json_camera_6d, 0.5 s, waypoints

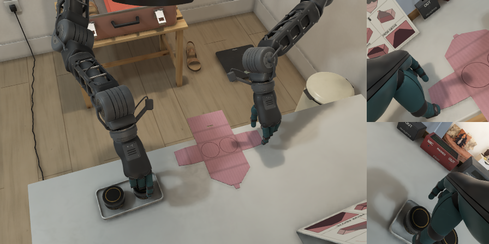R -106 147 909, -1 61 79, 39 73 -56, 53, tips 15 0 124, 16 93 125, 6 44 75, -10 40 66. L 226 31 1050, -1 61 79, -32 -75 58, 34, tips 15 -13 125, 15 -81 125, 6 -43 74, -10 -40 66. Base. Camera 1723, 1 -61 -80
{"right": {"position": [-0.106, 0.147, 0.909], "rotation": [0.919, -0.303, 0.252, 0.394, 0.730, -0.559], "gripper": 0.053, "thumb": [0.015, 0.000, 0.124], "index": [0.016, 0.093, 0.125], "middle": [0.006, 0.044, 0.075], "ring": [-0.010, 0.040, 0.066]}, "left": {"position": [0.226, 0.031, 1.050], "rotation": [-0.946, 0.248, -0.210, -0.325, -0.750, 0.576], "gripper": 0.034, "thumb": [0.015, -0.013, 0.125], "index": [0.015, -0.081, 0.125], "middle": [0.006, -0.043, 0.074], "ring": [-0.010, -0.040, 0.066]}, "base": [0.000, 0.000, 0.000]}

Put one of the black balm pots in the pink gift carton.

{"right": {"position": [-0.106, 0.168, 0.939], "rotation": [0.919, -0.302, 0.252, 0.393, 0.730, -0.559], "gripper": 0.053, "thumb": [0.015, 0.000, 0.124], "index": [0.016, 0.093, 0.125], "middle": [0.006, 0.044, 0.075], "ring": [-0.010, 0.040, 0.066]}, "left": {"position": [0.227, 0.031, 1.050], "rotation": [-0.946, 0.247, -0.209, -0.323, -0.752, 0.575], "gripper": 0.034, "thumb": [0.015, -0.013, 0.124], "index": [0.015, -0.081, 0.125], "middle": [0.006, -0.043, 0.073], "ring": [-0.010, -0.040, 0.066]}, "base": [0.000, 0.000, 0.000]}
